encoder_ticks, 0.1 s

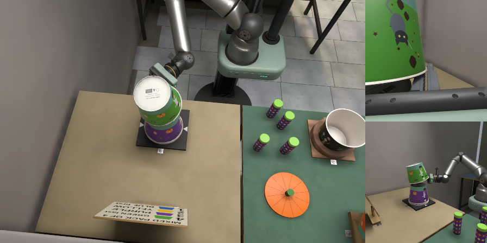R joints -65 -62 -106 139 -14 -63 119, 412 -406 186, 78 -62 6, -62 -77 14, 4. Torso joints 451. Base. Camera 925 -237 1011, -44 -2 -90, -8 100 2
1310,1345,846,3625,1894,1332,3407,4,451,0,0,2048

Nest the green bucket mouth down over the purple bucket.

1302,1322,828,3624,1869,1317,3402,4,451,0,0,2048
